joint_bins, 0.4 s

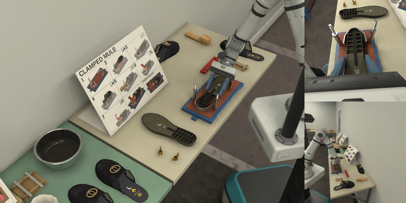R joints -41 24 135 69 50 28, 224 357 54, -50 52 -70, 72 69 0, 54. Torso joints 474. Base. Camera -956 851 1156, 72 -13 -68, -18 -98 0

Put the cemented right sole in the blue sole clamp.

128 135 128 133 126 120 118 128 128 128 128
